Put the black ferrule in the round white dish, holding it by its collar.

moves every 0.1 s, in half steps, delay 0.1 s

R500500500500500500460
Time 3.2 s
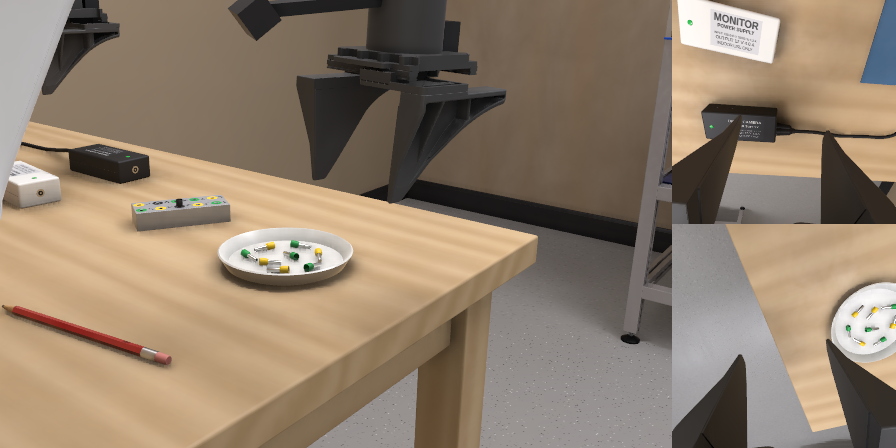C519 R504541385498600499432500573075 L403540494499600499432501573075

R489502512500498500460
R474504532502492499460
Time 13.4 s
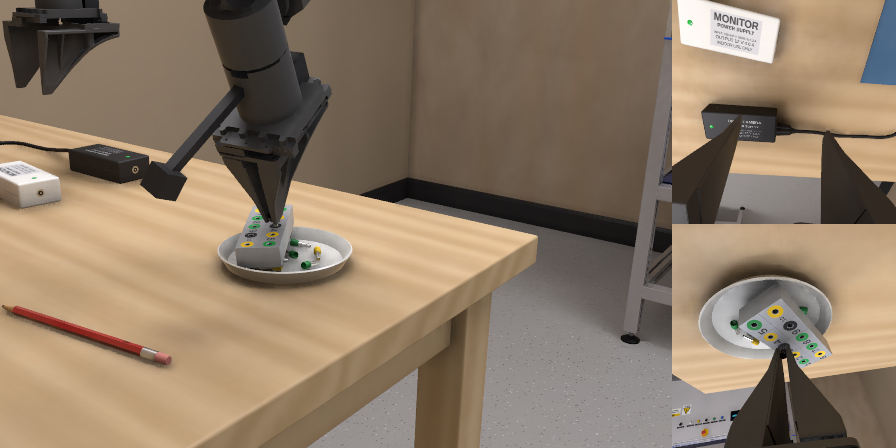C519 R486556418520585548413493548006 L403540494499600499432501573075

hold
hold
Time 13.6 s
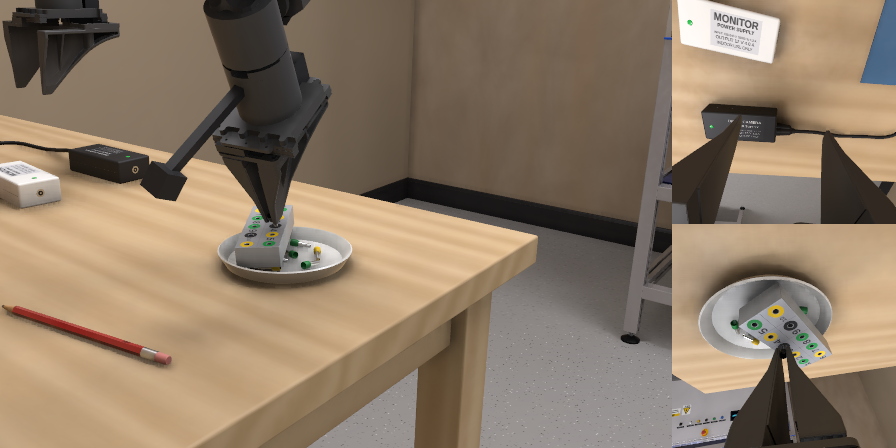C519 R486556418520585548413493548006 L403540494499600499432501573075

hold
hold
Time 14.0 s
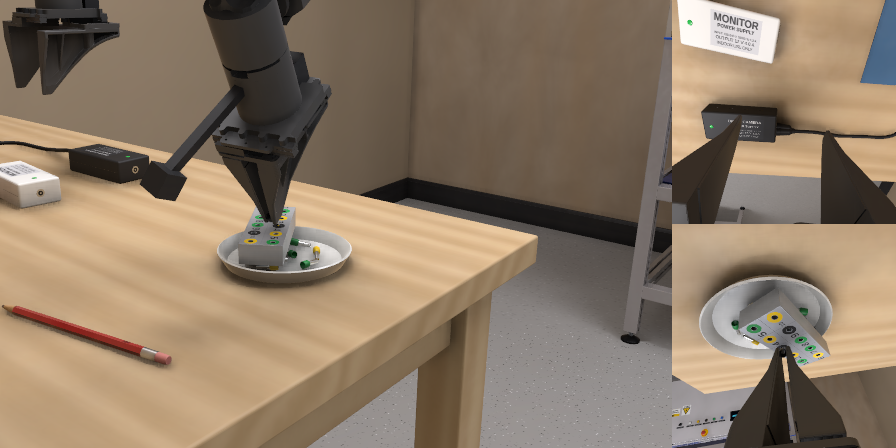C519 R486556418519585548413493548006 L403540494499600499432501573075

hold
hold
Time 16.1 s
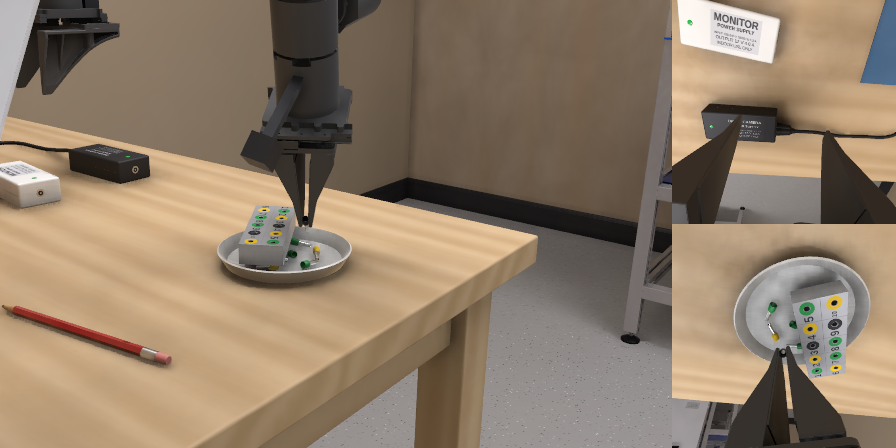C519 R493559418503595530401500512006 L403540494499600499432501573075

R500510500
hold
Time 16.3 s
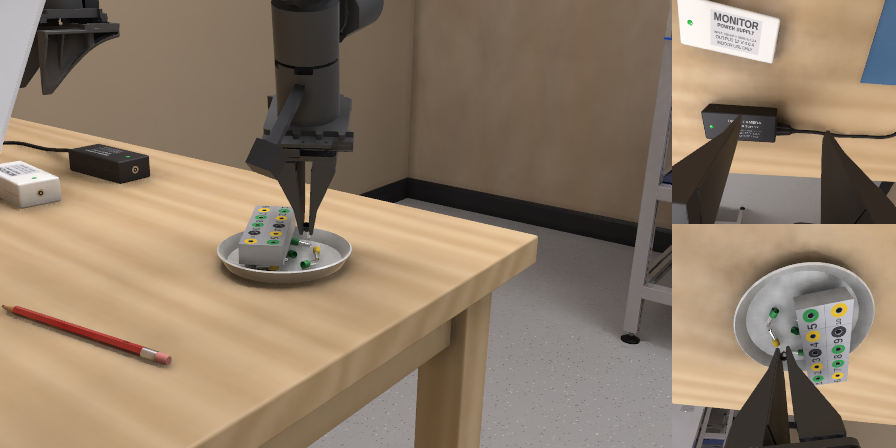C519 R494560418503596529401500511006 L403540494499600499432501573075

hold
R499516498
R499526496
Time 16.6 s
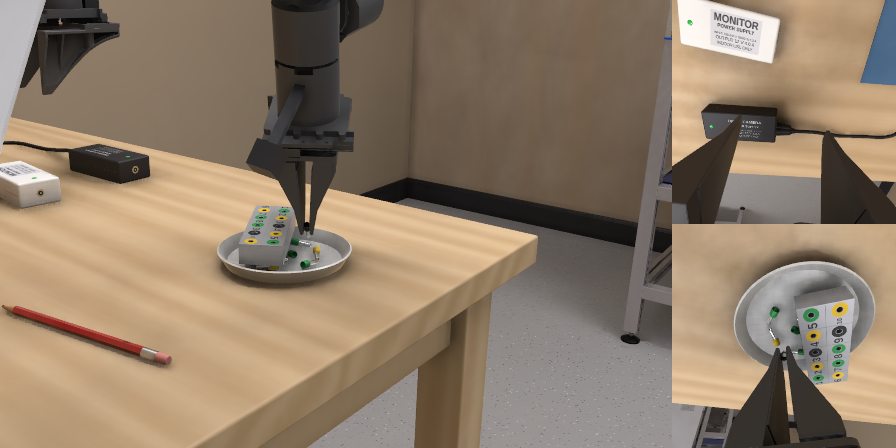C519 R494560418503596529401500511006 L403540494499600499432501573075

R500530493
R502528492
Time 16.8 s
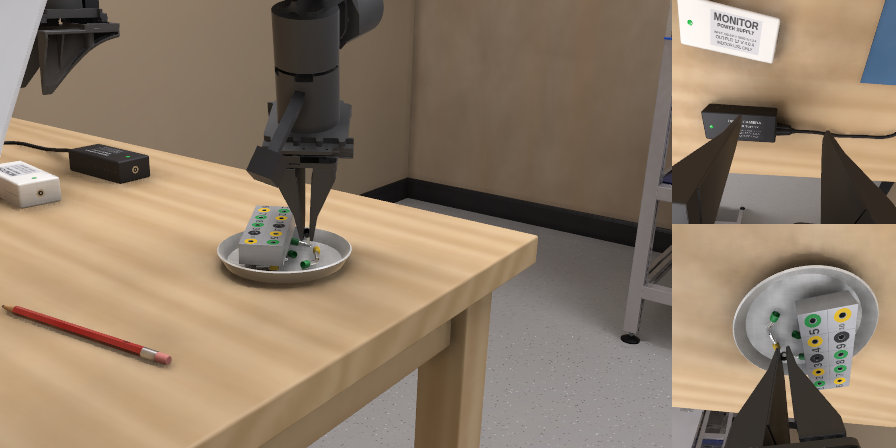C519 R494562418503596529401500511006 L403540494499600499432501573075

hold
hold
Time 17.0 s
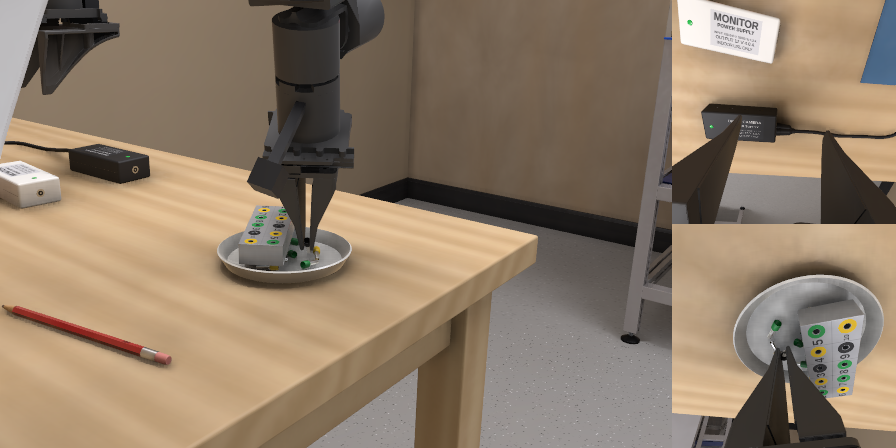C519 R494564417503596529401500510006 L403540494499600499432501573075

hold
R499508498498500501510
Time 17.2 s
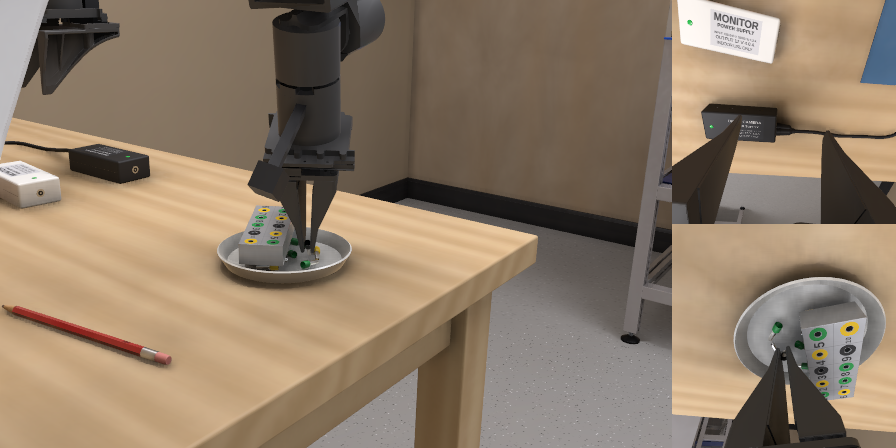C519 R494564417503596529401500510006 L403540494499600499432501573075

R499508498498500501507
R502504496
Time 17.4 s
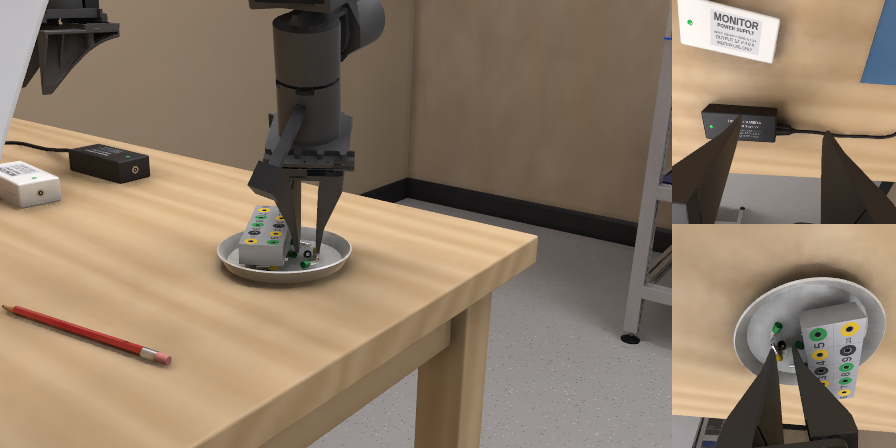C519 R494564417503596529401500510016 L403540494499600499432501573075

R503490498
R497472499
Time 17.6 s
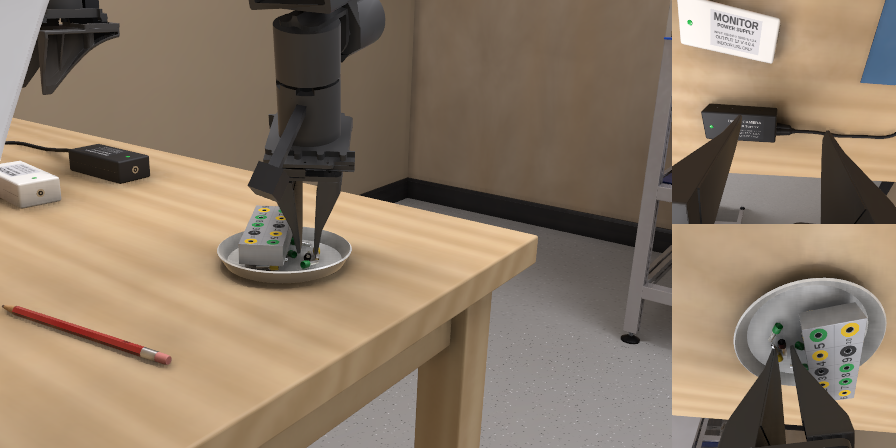C519 R494564417503596529401500511013 L403540494499600499432501573075

R488448501
R479432502498500501540
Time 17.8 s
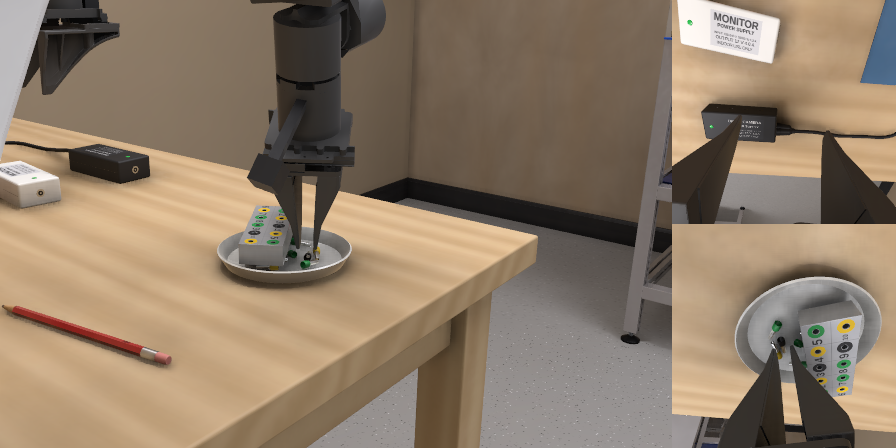C519 R493562417502596528401500510013 L403540494499600499432501573075

R462438504498498501540
R449456510498498501536
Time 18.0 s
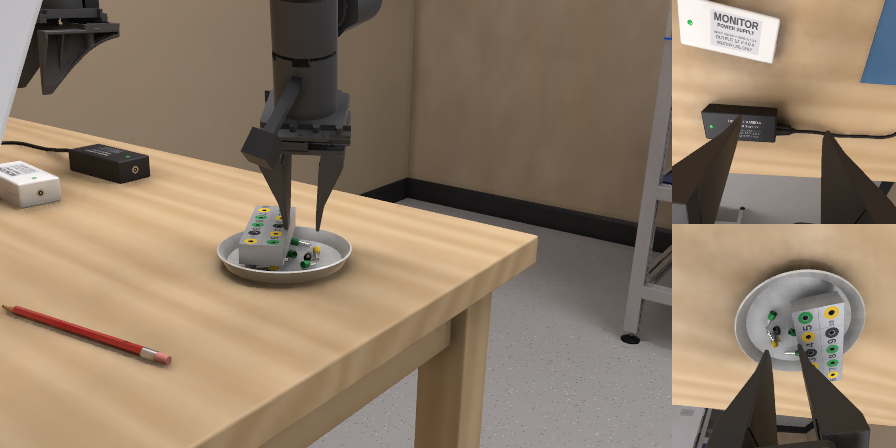C519 R491556417502596527401499510037 L403540494499600499432501573075

R451484509
R464502508
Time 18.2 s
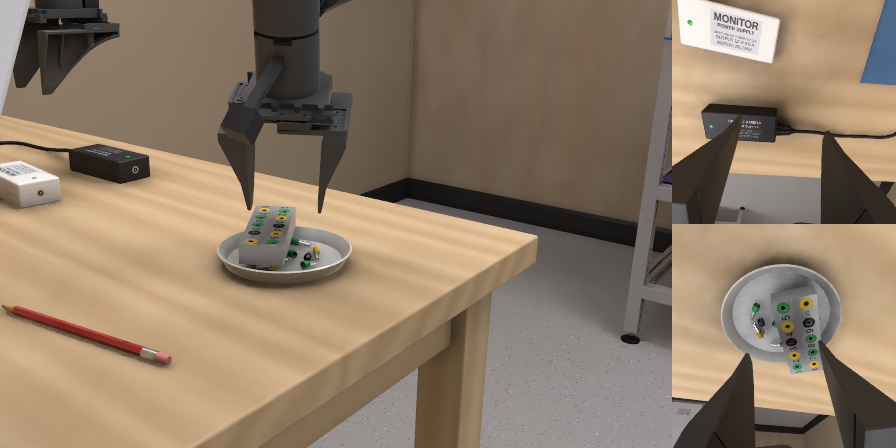C519 R487553418501596526400499510062 L403540494499600499432501573075

R481508501
hold
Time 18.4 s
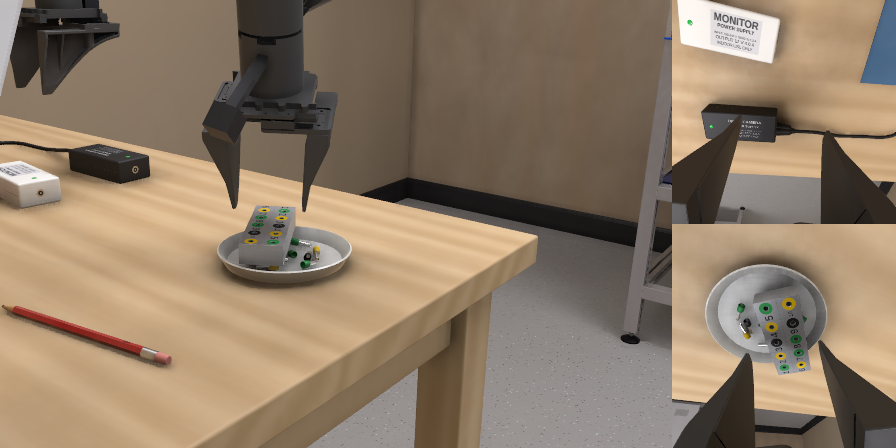C519 R484554418501596526400498510062 L403540494499600499432501573075

R497500499
hold
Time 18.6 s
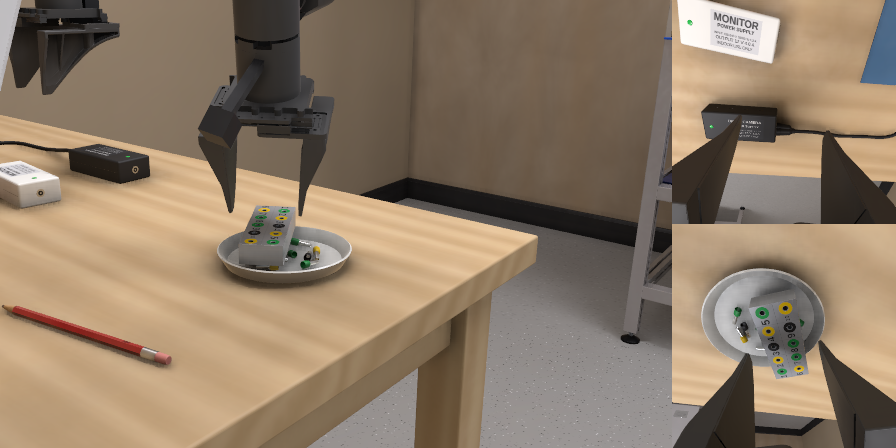C519 R483555418501597526400498510062 L403540494499600499432501573075

R498498501502500499494
R501514504
R501530509
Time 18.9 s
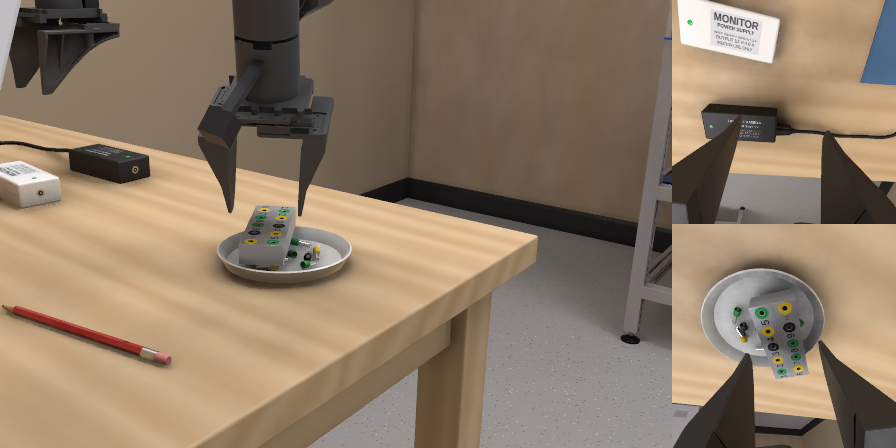C519 R483555418501596526400498509058 L403540494499600499432501573075

R502540511
R500544510
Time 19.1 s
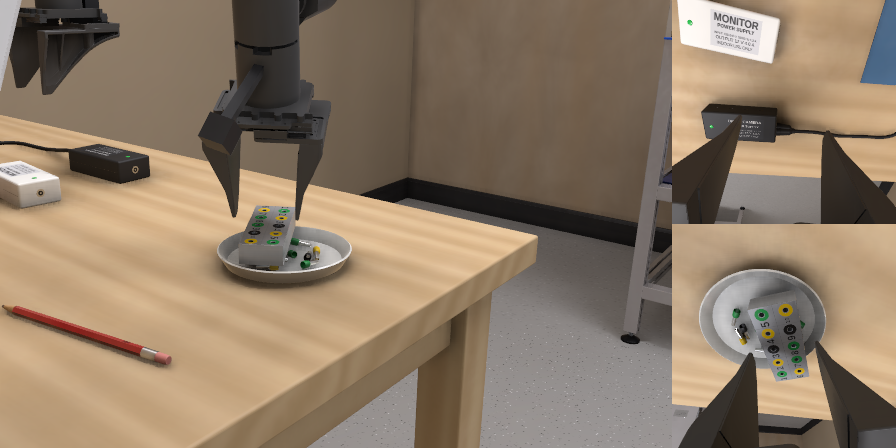C519 R483557419501596527400498509056 L403540494499600499432501573075

R498534504
hold
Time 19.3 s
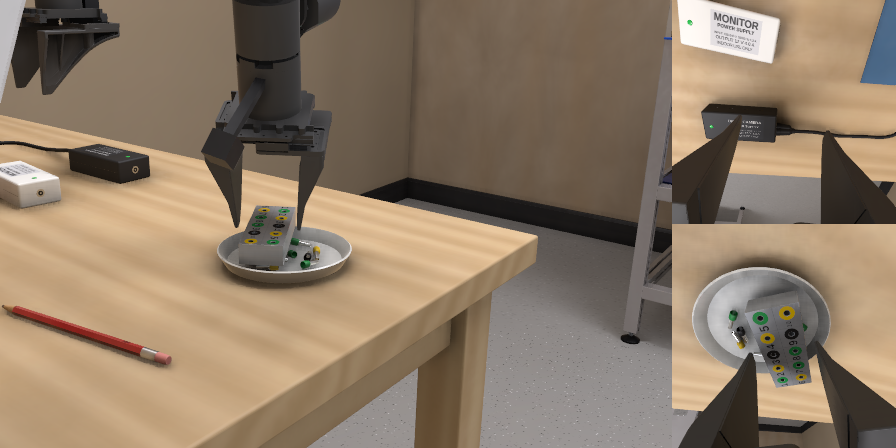C519 R484560420501596528400499509056 L403540494499600499432501573075

hold
hold
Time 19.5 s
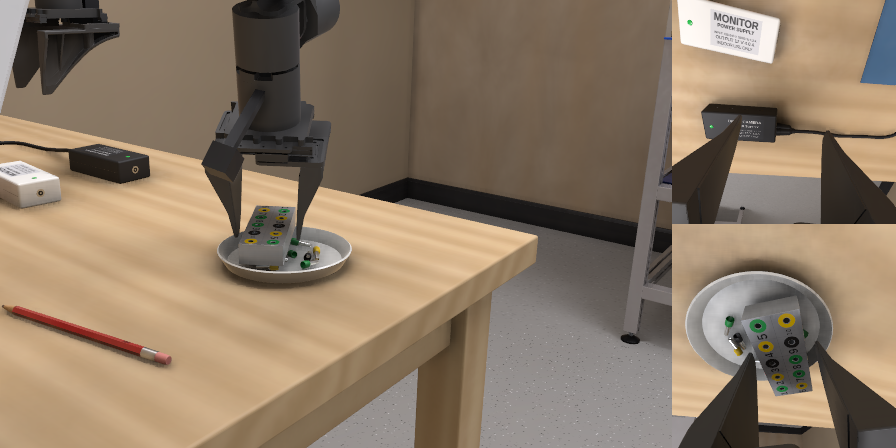C519 R484562420501596527400498509056 L403540494499600499432501573075

R499508498498500501479
hold
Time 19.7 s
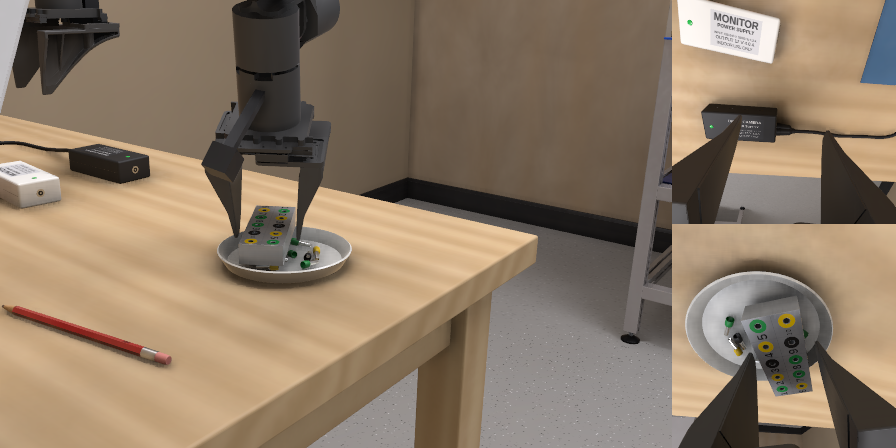C519 R484562420501596527400498509056 L403540494499600499432501573075

hold
hold
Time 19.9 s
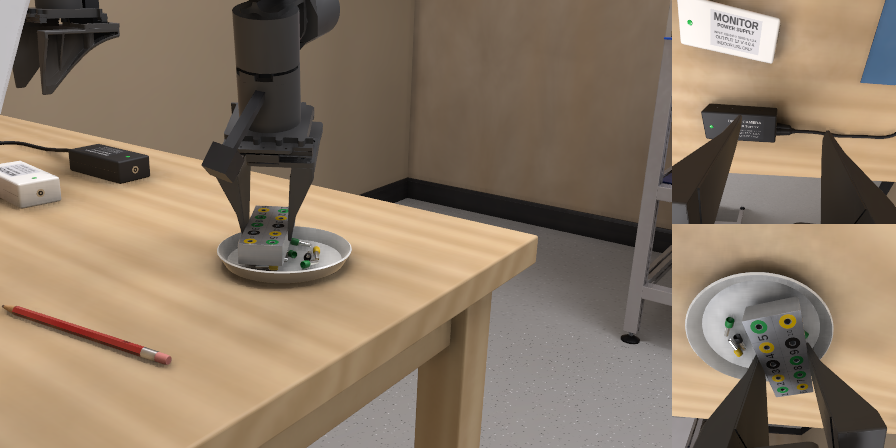C519 R484562420501596527400498509040 L403540494499600499432501573075

hold
R497506499498500501493
R497506499498500501504
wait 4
R499494498
R496480501498504501500
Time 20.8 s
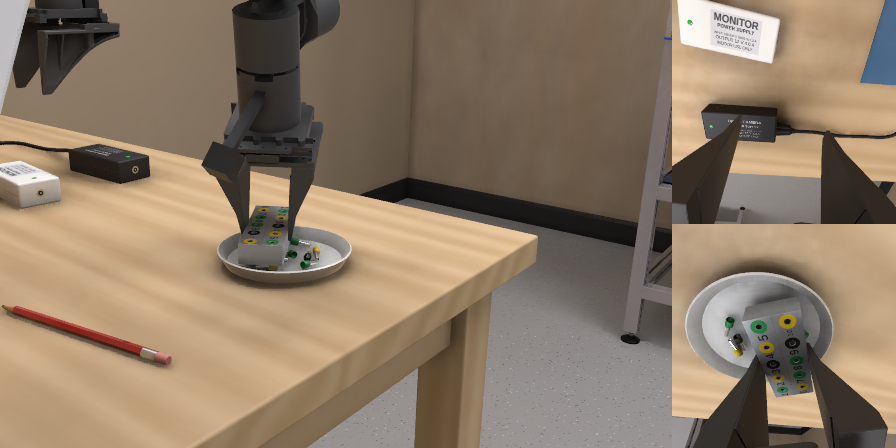C519 R484562420501596527400498509040 L403540494499600499432501573075

R485470513498514501500
R478464532500526500500
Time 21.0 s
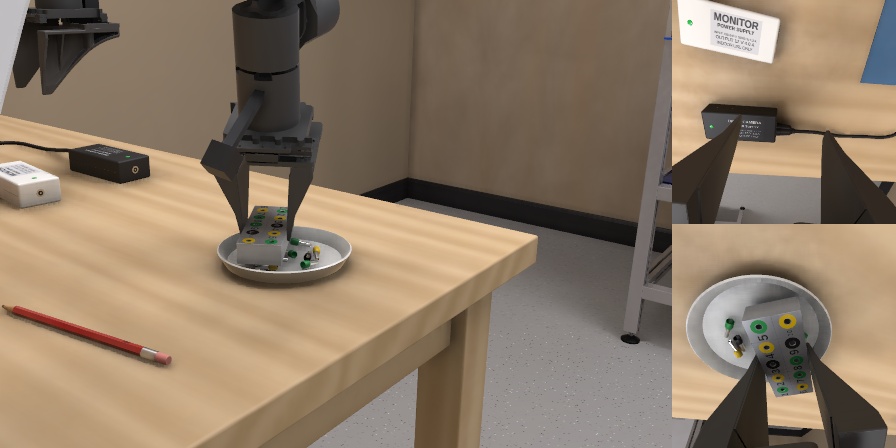C519 R483561419500597526401498510040 L403540494499600499432501573075

R468466546502536499500
R460470551503542498500
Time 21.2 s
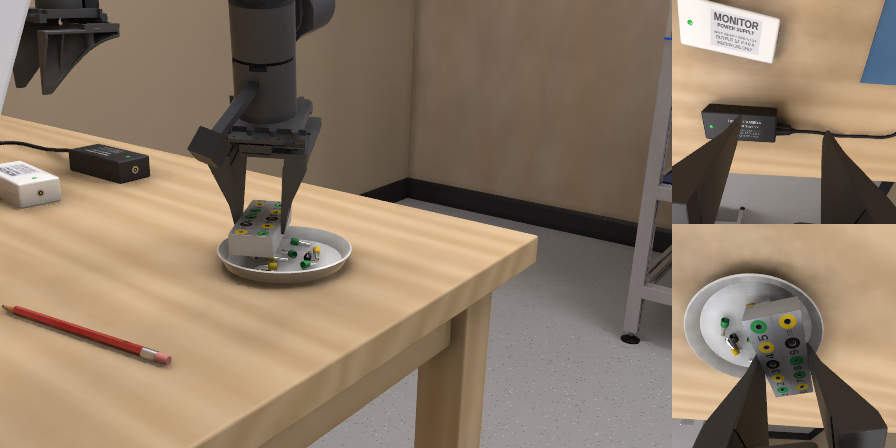C519 R481559421501597524401497517040 L403540494499600499432501573075

R459476550502546499500
R459482547502548499500
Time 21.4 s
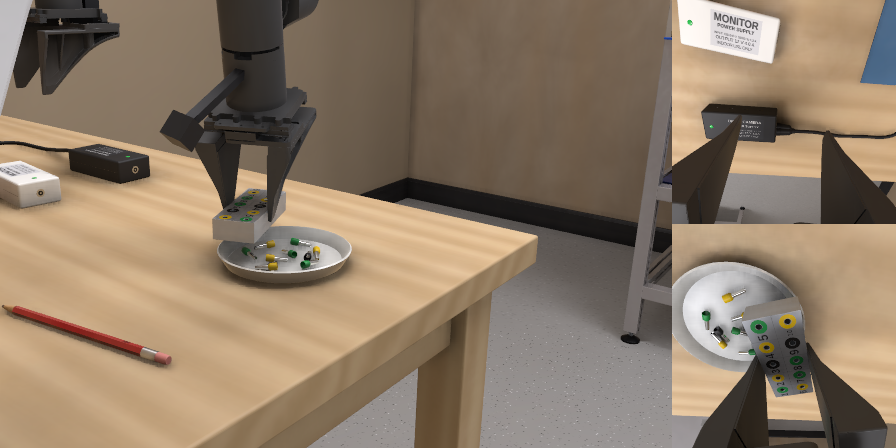C519 R478557424505597524404498528040 L403540494499600499432501573075

R464486544501550497500
R467488540501550497500
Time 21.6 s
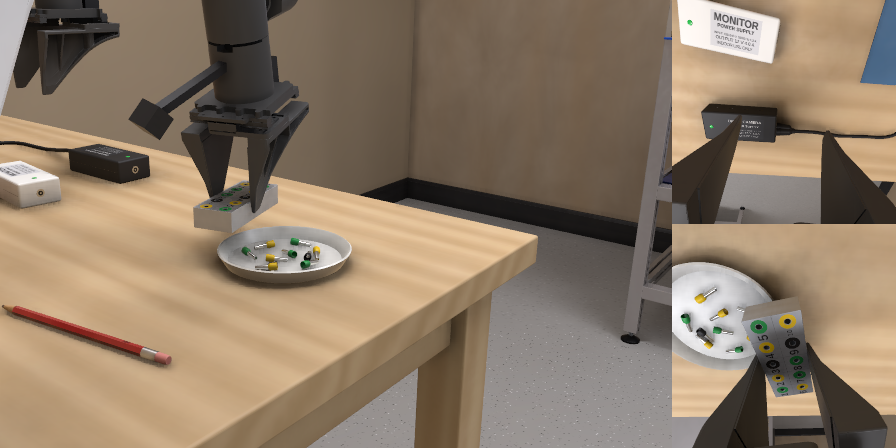C519 R474556428508597522409498542040 L403540494499600499432501573075

R467488540500548500500
R468490541500548500500
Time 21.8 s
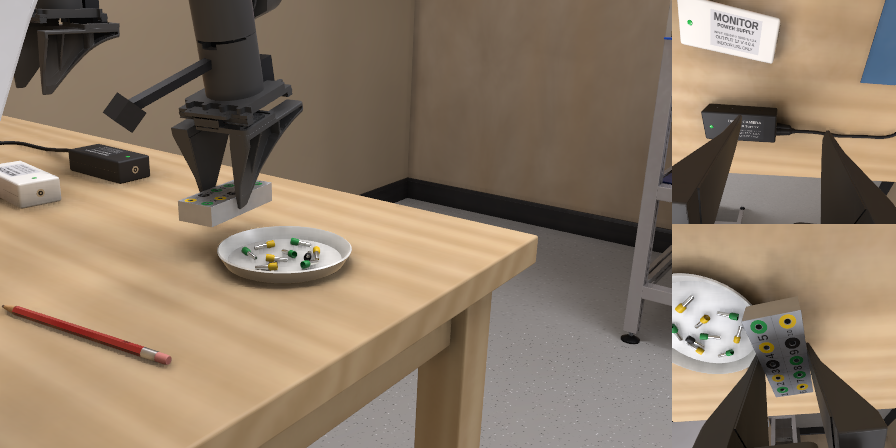C519 R471556431512597520416499555040 L403540494499600499432501573075

R467490544502548499500
R466494542502548499500
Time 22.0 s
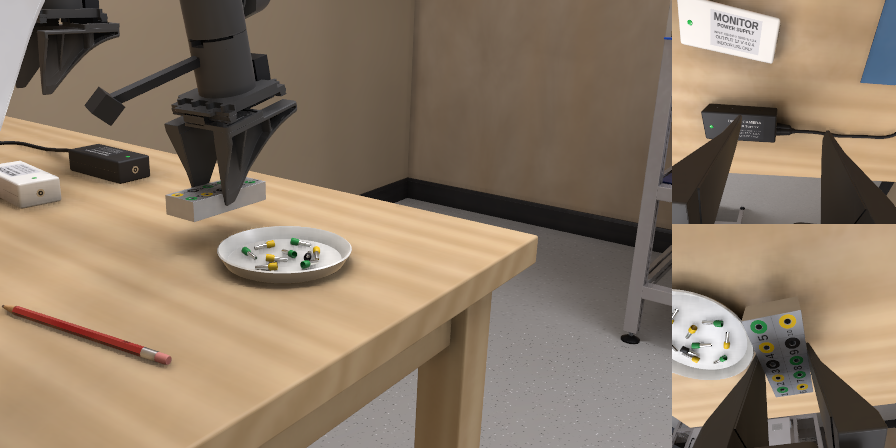C519 R468556434514598517425499566040 L403540494499600499432501573075

R463498542502548499500
R462502543500548500500
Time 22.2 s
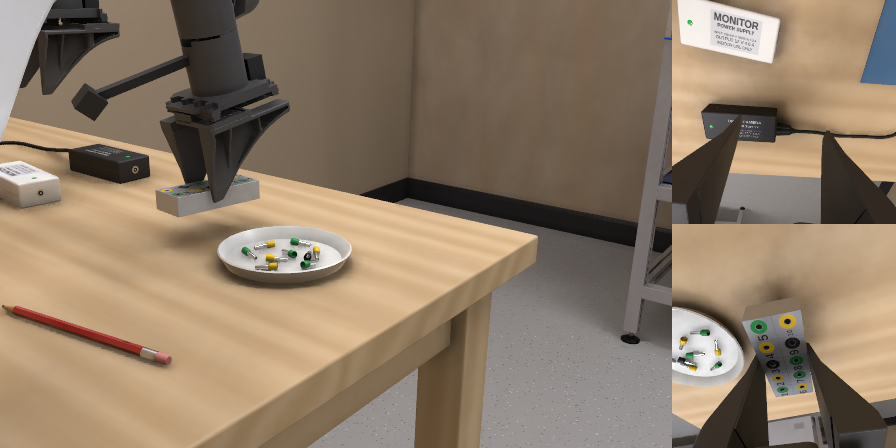C519 R465557437516598514436499576040 L403540494499600499432501573075

R460508544499546498500
R462514543501542497500
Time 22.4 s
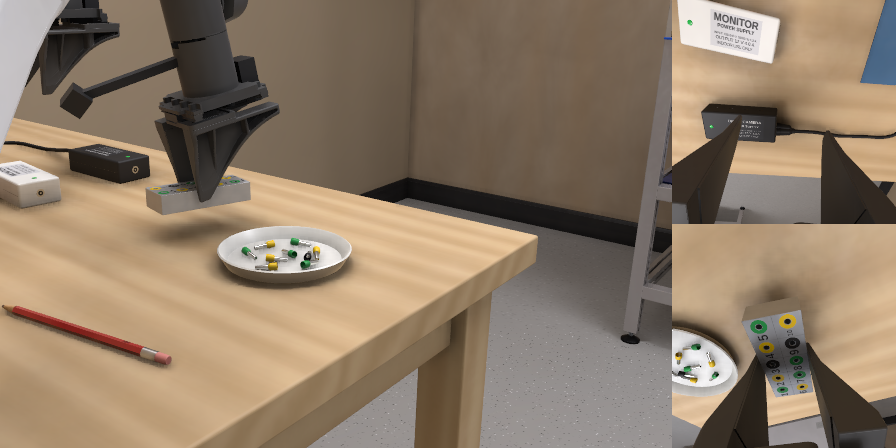C519 R462557441518598511447500585040 L403540494499600499432501573075

R470518535502530499500
R482518524502518499500
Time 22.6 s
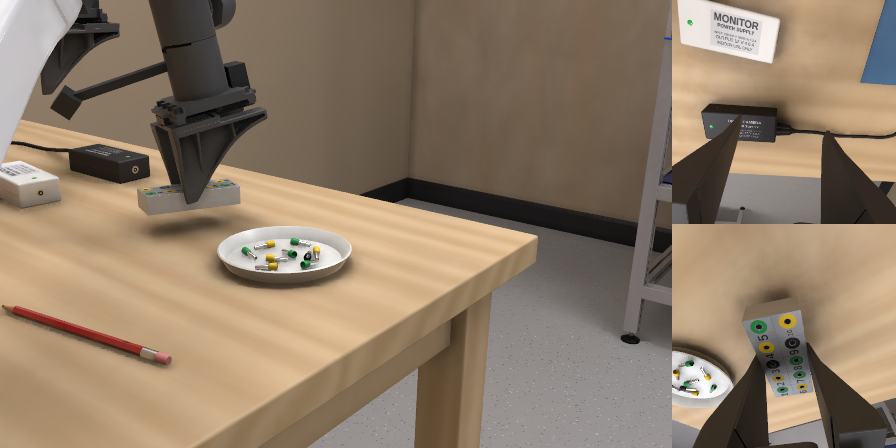C519 R459559444519598508459501591040 L403540494499600499432501573075

R493508514
R497498507502504499500
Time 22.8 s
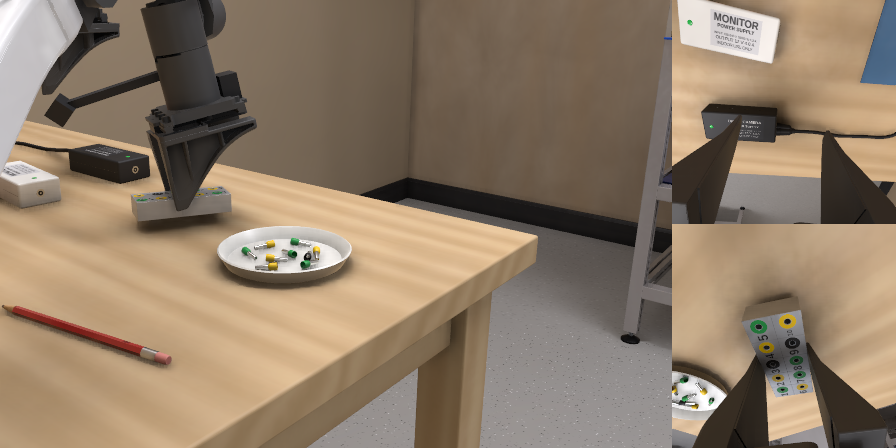C519 R457562446520598507465501594040 L403540494499600499432501573075

hold
hold
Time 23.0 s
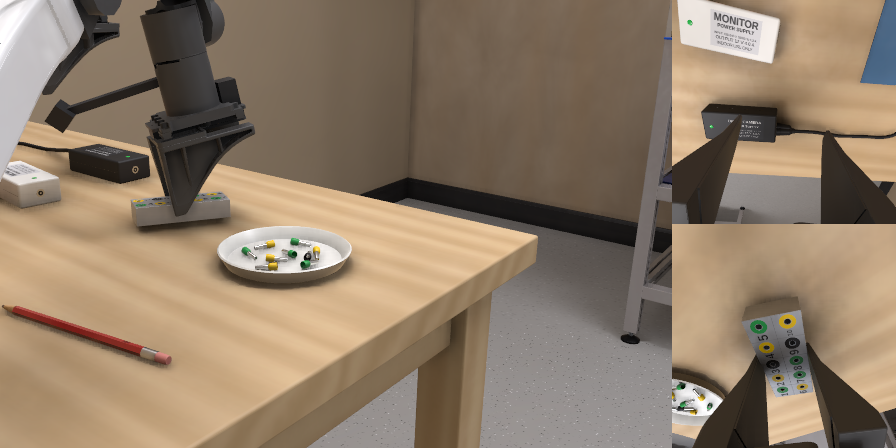C519 R456563447520598506466501594040 L403540494499600499432501573075

R499500503
R499506503
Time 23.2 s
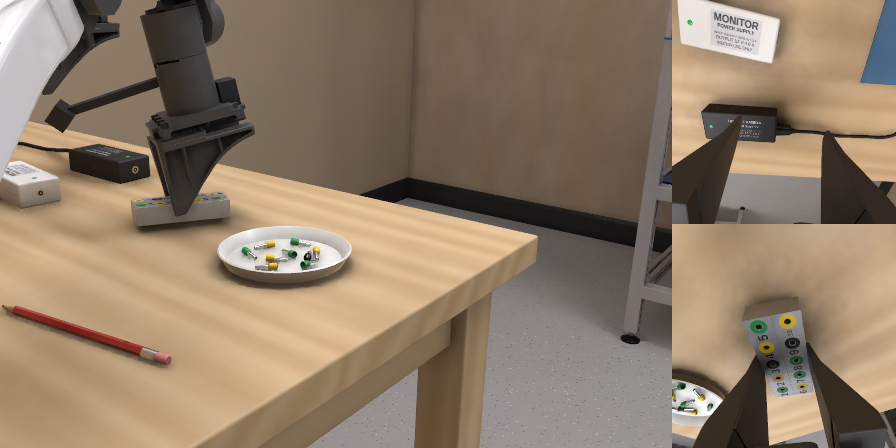C519 R456563447520598506466501594040 L403540494499600499432501573075

R499512503
R499512503
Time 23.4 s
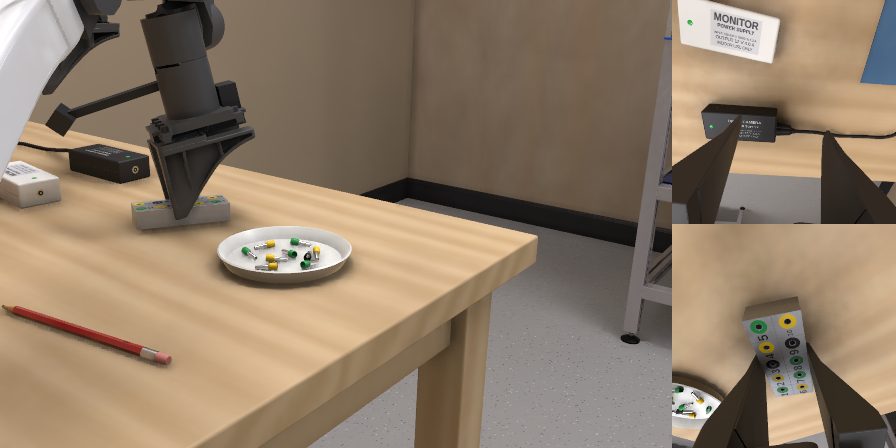C519 R456564447520598506466501594040 L403540494499600499432501573075

R499510503
R499510503
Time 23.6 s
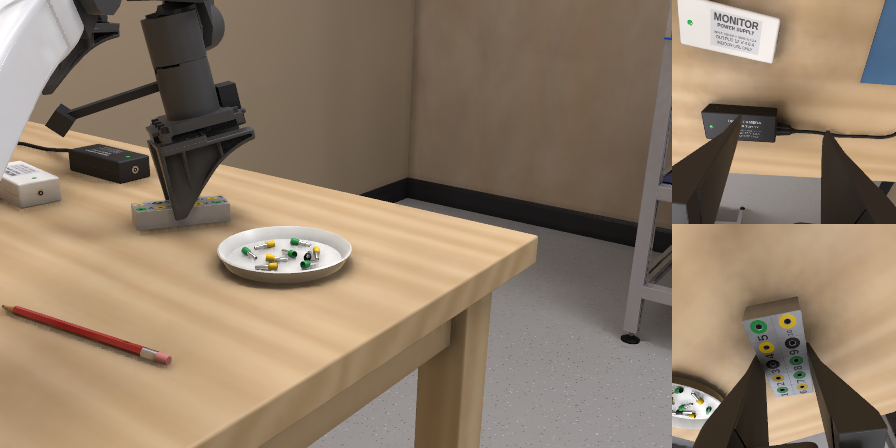C519 R456564447520598506466501594040 L403540494499600499432501573075

hold
hold
R499510503502500499520
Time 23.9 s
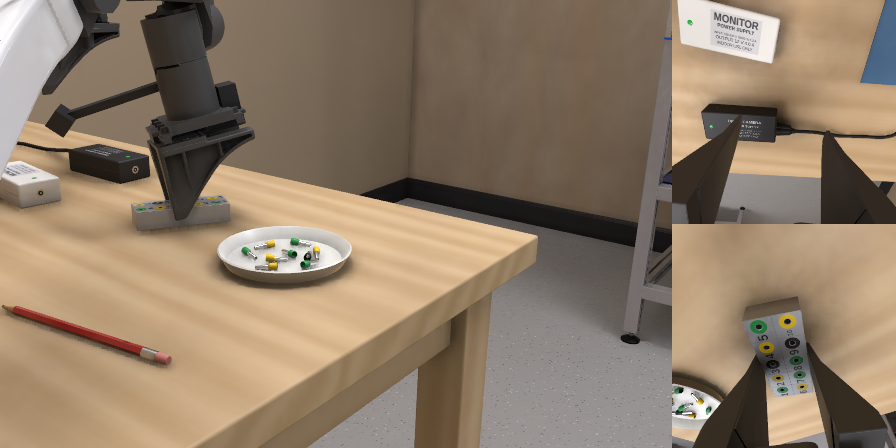C519 R456564447520598506466501594040 L403540494499600499432501573075

hold
hold
